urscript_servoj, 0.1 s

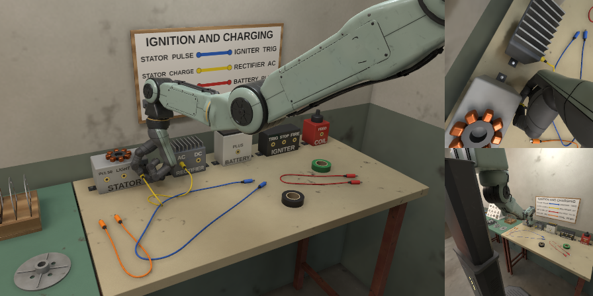R joints -15 48 42 10 -93 119, 727 250 39, 7 70 -71, -25 -68 -70, 0, tips 20 44 127, 25 67 131, 8 54 76, -13 52 67. Torso joints 675. Base. Camera -187 502 562, 79 -45 -42, -49 -87 1
servoj([-0.2669, 0.8374, 0.7306, 0.1759, -1.6190, 2.0743])
rq_move(255)
set_thumb([0.020, 0.044, 0.127])
set_index([0.025, 0.067, 0.131])
set_middle([0.008, 0.054, 0.076])
set_ring([-0.013, 0.052, 0.067])
set_torso([0.675])
set_base([0.000, 0.000, 0.0000])

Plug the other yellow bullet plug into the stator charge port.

servoj([-0.2645, 0.8674, 0.6698, 0.1734, -1.5825, 2.0610])
set_thumb([0.026, 0.067, 0.113])
set_index([0.029, 0.043, 0.114])
set_base([0.000, 0.000, -0.0006])
